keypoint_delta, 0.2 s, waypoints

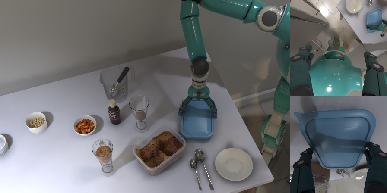R 126 1641 1159, -3 95 -30, 100 1 -9, 126, tips 0 -75 145, 12 75 145, -12 74 146. L 486 1213 1090, 1 100 1, -88 0 47, 126, tips 0 75 145, 12 -74 147, -12 -74 147. Camera 2443, -5 79 61, 100 6 0

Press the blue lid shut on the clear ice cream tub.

R497457496507499501492499497t500525506i500481505m500479506 L500500499
